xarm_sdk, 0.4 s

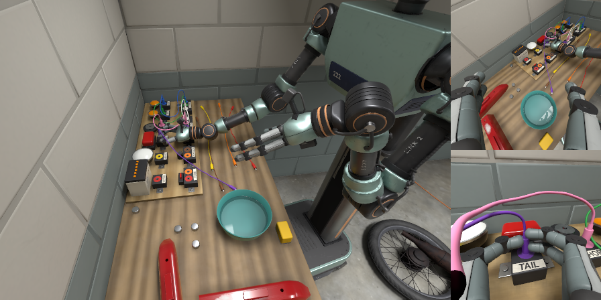R 723 -370 64, 93 -34 -11, -34 -94 3, 3, tips 0 -12 129, 12 7 129, -12 10 131. L 499 116 365, 56 -56 -61, -79 -57 -22, 126, tips 0 75 145, 12 -74 147, -12 -74 147. Base. Camera 705 480 710, -25 -69 -67, -95 32 2
right.set_servo_cartesian([723.0, -369.9, 63.6, 164.6, -83.2, -4.5])
right.set_gripper_position(19)
right.move_thumb(0.0, -11.6, 129.0)
right.move_index(11.5, 7.0, 129.4)
right.move_middle(-11.5, 9.5, 131.0)
left.set_servo_cartesian([498.9, 116.0, 364.9, -160.5, -49.6, -69.6])
left.set_gripper_position(850)
left.move_thumb(0.0, 75.1, 145.4)
left.move_index(11.5, -74.1, 146.5)
left.move_middle(-11.5, -74.1, 146.5)
base.move(0.0, 0.0, 0.0)

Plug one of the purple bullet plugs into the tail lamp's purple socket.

right.set_servo_cartesian([723.5, -370.6, 64.0, 163.8, -83.2, -3.7])
right.set_gripper_position(116)
right.move_thumb(0.0, -18.2, 129.7)
right.move_index(11.5, 17.4, 130.4)
right.move_middle(-11.5, 17.5, 130.5)
left.set_servo_cartesian([498.5, 115.9, 364.6, -160.5, -49.6, -69.6])
base.move(0.0, -0.2, 0.0)
